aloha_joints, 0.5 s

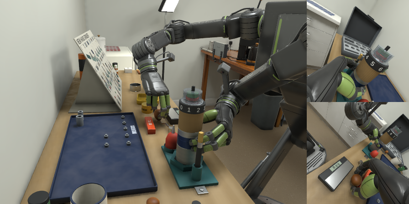R joints 73 60 -84 96 111 -60 -59, 450 -225 34, 0 -1 -100, 9 100 -1, 35, tips 15 22 125, 24 71 126, 6 72 126, -10 40 67, -21 39 60. L joints 90 -1 -127 103 31 -109 -144, 520 24 75, 90 -23 -38, -25 -97 0, 47, tips 14 -16 124, 24 -78 125, 6 -79 125, -10 -43 56, -22 -42 50. Torso joints 365. Base. Camera 859 405 350, -49 -80 -35, -86 51 3
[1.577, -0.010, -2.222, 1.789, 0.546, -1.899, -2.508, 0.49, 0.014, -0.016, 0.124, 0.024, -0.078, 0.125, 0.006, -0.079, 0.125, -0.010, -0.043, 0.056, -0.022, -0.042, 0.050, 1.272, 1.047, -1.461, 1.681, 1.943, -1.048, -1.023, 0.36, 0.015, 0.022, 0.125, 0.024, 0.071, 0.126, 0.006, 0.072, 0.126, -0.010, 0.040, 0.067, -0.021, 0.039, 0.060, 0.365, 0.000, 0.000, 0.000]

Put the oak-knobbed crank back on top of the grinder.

[1.577, -0.011, -2.223, 1.790, 0.544, -1.901, -2.507, 0.34, 0.016, -0.047, 0.115, 0.022, -0.062, 0.122, 0.006, -0.062, 0.120, -0.010, -0.043, 0.055, -0.022, -0.042, 0.051, 1.286, 1.053, -1.452, 1.693, 1.945, -1.065, -1.007, 0.16, 0.016, 0.030, 0.124, 0.024, 0.066, 0.126, 0.006, 0.066, 0.125, -0.010, 0.040, 0.066, -0.022, 0.039, 0.060, 0.365, 0.000, 0.000, 0.000]
